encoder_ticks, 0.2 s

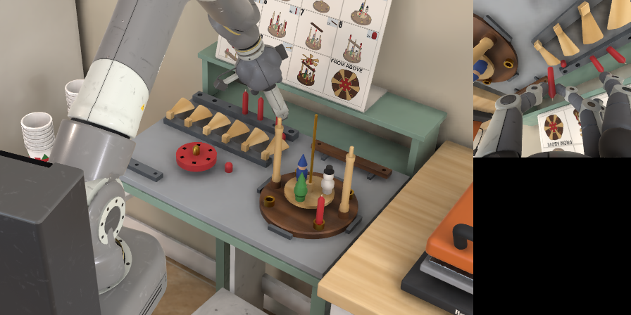R joints 4 44 5 87 -46 40 -20, 767 -82 151, 32 -28 -91, 79 60 9, 9, tips 0 -18 176, 30 96 175, 0 14 178, -30 98 176. Torso joints 790. Camera -658 -502 1095, 76 28 -59, 35 -94 2
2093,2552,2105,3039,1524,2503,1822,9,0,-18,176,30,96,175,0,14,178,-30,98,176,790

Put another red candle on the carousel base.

2054,2558,2064,3024,1526,2561,1900,0,0,-10,173,30,95,175,0,3,174,-30,98,175,790
